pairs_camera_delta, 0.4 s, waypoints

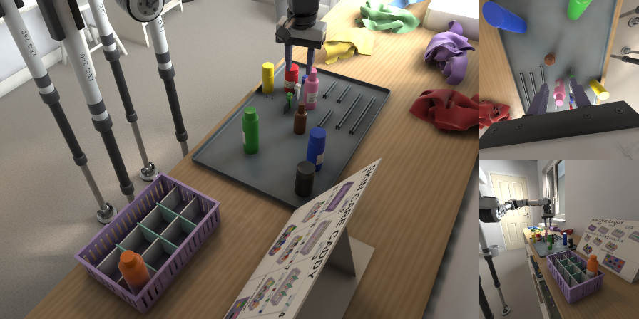R 150 -234 1012, 5 69 72, -92 -24 30, 42. Base. Camera 1554, -5 -69 -73

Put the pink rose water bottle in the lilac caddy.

position x=+49 y=-32 z=+62 rotation rx=+0.0 ry=+0.3 rz=+0.4 | base forward=+0 left=+0 turn_left=+0.0
